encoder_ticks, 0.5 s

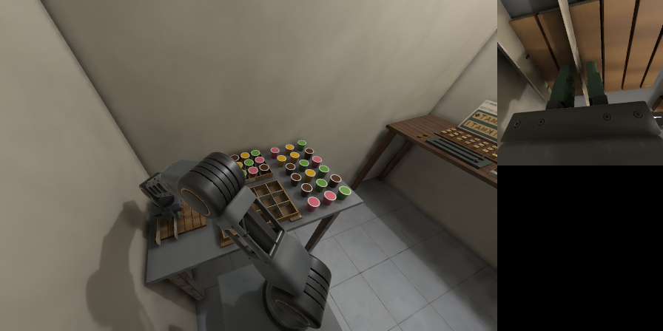R joints -40 38 92 0 50 39, 443 325 43, 0 0 -100, 3 -100 0, 20. Torso joints 430. Camera 18 141 662, 68 -22 -70, -31 -95 0
1589,2481,3092,2048,2620,2488,20,430

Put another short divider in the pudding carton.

1589,2486,3093,2048,2614,2488,12,430
